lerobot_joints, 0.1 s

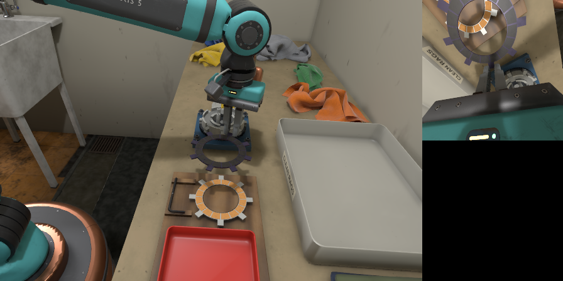R joints 12 2 102 1 75 -59, 661 -129 111, 0 1 -100, -72 69 1, 10. Camera 421 -573 460, 31 73 -61, 93 -37 4
{"j1.pos": 12.4, "j2.pos": 2.4, "j3.pos": 102.3, "j4.pos": 0.5, "j5.pos": 75.4, "j6.pos": -58.9, "grip.pos": 9}

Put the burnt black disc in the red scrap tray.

{"j1.pos": 18.9, "j2.pos": 1.8, "j3.pos": 103.0, "j4.pos": -0.1, "j5.pos": 75.2, "j6.pos": -58.5, "grip.pos": 0}
